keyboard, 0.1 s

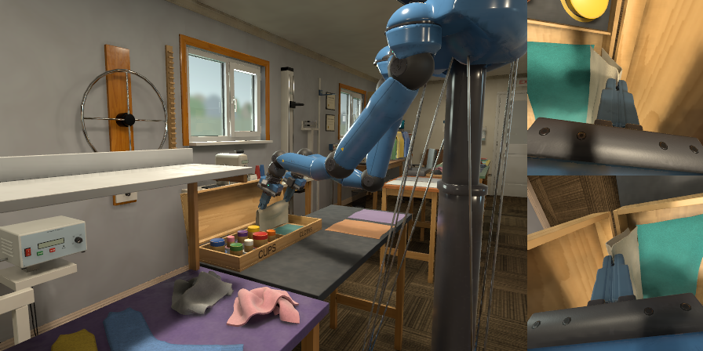R 109 301 1640, -35 91 23, 75 42 -51, 2. L -6 302 1474, -34 91 24, -75 -42 51, 2. Base. Camera 441, 0 12 99, 100 1 0

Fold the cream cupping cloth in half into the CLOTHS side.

R> d2 f3 s1 x2 L> d2 f3 s1 x2
